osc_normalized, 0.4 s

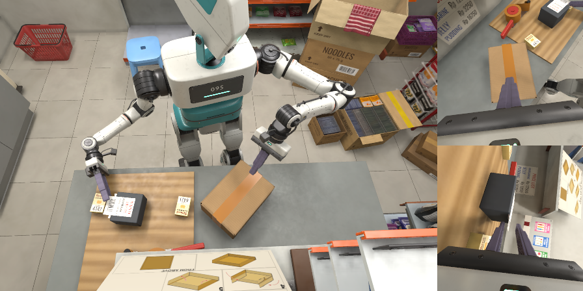R 330 -521 93, 98 16 -10, 10 2 99, 31. L 430 61 228, 26 -43 -86, -85 -52 0, 0. Base. Camera 733 -180 1124, -44 14 -89, 29 96 1

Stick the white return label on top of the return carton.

[0.007, 0.000, -0.002, 0.000, 0.000, 0.000, 1.00, 0.000, 0.000, 0.000, 0.000, 0.000, 0.000, 1.00, 0.000, 0.000, 0.000]
